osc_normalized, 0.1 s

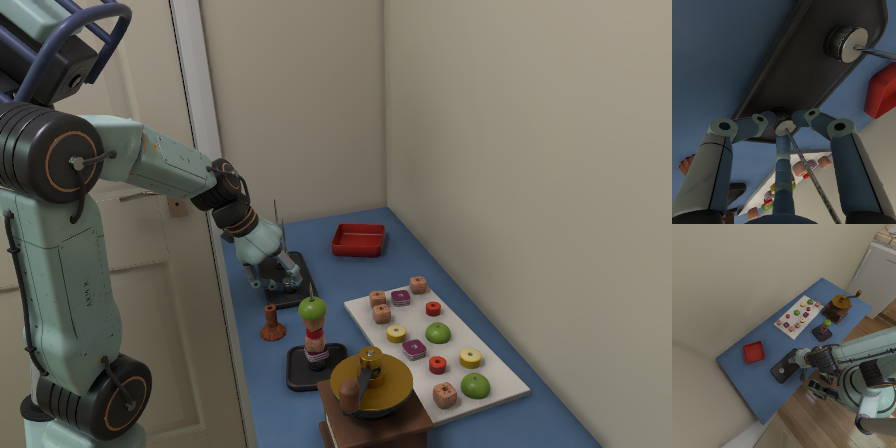R 347 126 33, 44 -7 -89, 88 -16 45, 22, tips 0 -19 146, 17 9 146, -16 8 147. Base. Camera -15 -738 605, 43 79 -44, 86 -51 -5

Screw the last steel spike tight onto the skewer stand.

[0.000, 0.000, 0.000, -0.004, -0.009, -0.315, 0.91, 0.000, 0.000, 0.000, 0.000, 0.000, 0.000, 0.000, 0.000, 0.000, 0.000, 0.000, 0.000]
